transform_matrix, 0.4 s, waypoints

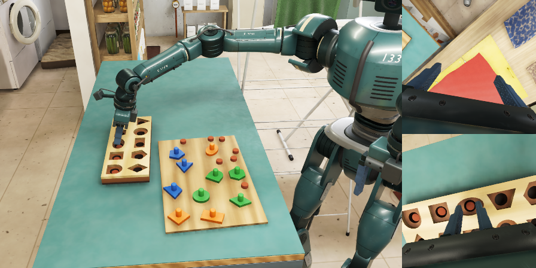R 584 -557 56, 20 -17 -97, -62 -78 1, 27. L 480 254 240, 0 0 -100, 0 100 0, 110. Base. Camera 1133 421 755, -58 -62 -53, -73 69 0
right matrix: 0.756 -0.624 0.198 0.584 -0.601 -0.781 -0.169 -0.557 0.260 0.008 -0.965 0.056; gripper: 0.027
left matrix: -1.000 -0.002 0.000 0.480 -0.002 1.000 -0.001 0.254 0.000 -0.001 -1.000 0.240; gripper: 0.110
base: 0.000 0.000 0.000

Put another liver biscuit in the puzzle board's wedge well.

right matrix: 0.781 -0.589 0.206 0.453 -0.567 -0.808 -0.160 -0.477 0.261 0.008 -0.965 0.068; gripper: 0.030
